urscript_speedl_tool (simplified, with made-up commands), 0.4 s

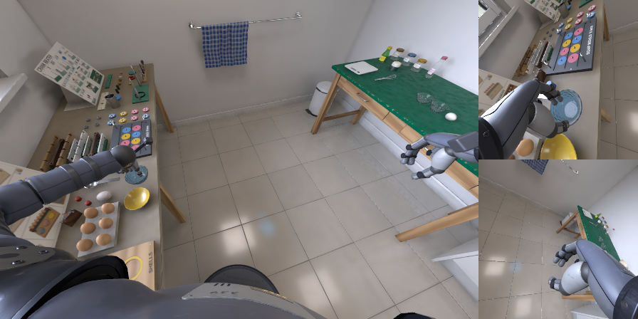R 436 362 251, 0 100 0, 16 0 99, 29, tips 15 25 124, 23 69 125, 6 69 125, -10 40 66, -22 39 59. L -453 640 424, 1 100 0, 82 0 -57, 40, tips 15 -19 124, 24 -74 125, 7 -74 125, -10 -40 66, -21 -39 60. Base. Head 9 53. Camera 1504, 0 79 61, 100 0 0

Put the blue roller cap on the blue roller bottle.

right: speedl(in_tool([0.000, 0.000, 0.000, 0.00, 0.00, 0.00]), a=5)
right: rq_move(178)
right: set_thumb([0.000, 0.000, 0.000])
right: set_index([0.000, 0.000, 0.000])
right: set_middle([0.000, 0.000, 0.000])
right: set_ring([0.000, 0.000, 0.000])
right: set_little([0.000, 0.000, 0.000])
left: speedl(in_tool([-0.056, -0.223, 0.029, 0.00, -0.01, -0.28]), a=5)
left: rq_move(149)
left: set_thumb([0.000, 0.000, 0.000])
left: set_index([0.000, 0.000, 0.000])
left: set_middle([0.000, 0.000, 0.000])
left: set_ring([0.000, 0.000, 0.000])
left: set_little([0.000, 0.000, 0.000])
set_base([0.000, 0.000, 0.000])
set_head([0.00, 0.00])
